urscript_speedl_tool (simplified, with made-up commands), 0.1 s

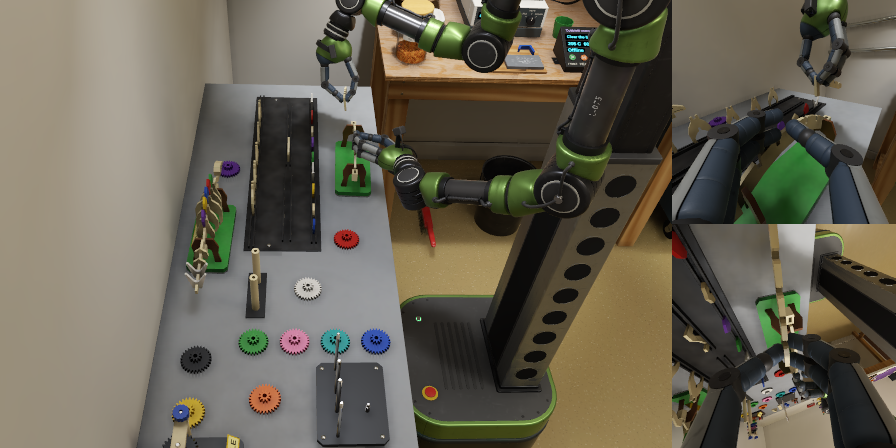R 65 936 1363, 25 87 -43, 96 -27 3, 0, tips 0 -6 145, 12 9 147, -12 10 146. L 108 957 1220, -70 8 71, 71 17 68, 3, tips 0 11 146, 12 -10 147, -12 -10 147. Base. Camera 1945, 4 72 70, 100 -5 0

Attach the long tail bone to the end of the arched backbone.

right: speedl(in_tool([0.037, 0.005, 0.096, -0.04, -0.03, 0.02]), a=5)
right: rq_move(255)
right: set_thumb([0.000, 0.000, 0.000])
right: set_index([0.000, 0.000, 0.000])
right: set_middle([0.000, 0.000, 0.000])
left: speedl(in_tool([0.000, 0.000, 0.000, 0.00, 0.00, 0.00]), a=5)
left: rq_move(249)
left: set_thumb([0.000, 0.000, 0.000])
left: set_index([0.000, 0.000, 0.000])
left: set_middle([0.000, 0.000, 0.000])
set_base([0.000, 0.000, 0.00])
